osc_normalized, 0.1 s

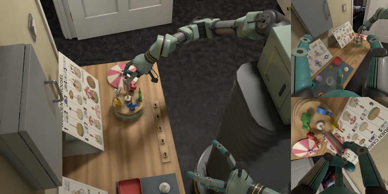R 597 -300 237, 65 1 -76, 76 -3 65, 32, tips 0 29 102, 20 7 150, -20 9 150. L 424 250 451, 67 -70 -25, -61 -71 34, 142, tips 0 82 147, 71 -41 147, -71 -41 147. Base. Camera 649 609 1406, -8 -56 -82, -99 17 -2

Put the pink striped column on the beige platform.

[0.000, 0.001, -0.089, 0.000, 0.000, 0.000, 0.75, 0.000, 0.000, 0.000, 0.000, 0.000, 0.000, 0.000, 0.000, 0.000, 0.000, 0.000, 0.000, 0.000, 0.000, 0.000, -1.00, 0.000, 0.000, 0.000, 0.000, 0.000, 0.000, 0.000, 0.000, 0.000, 0.000, 0.000, 0.000]
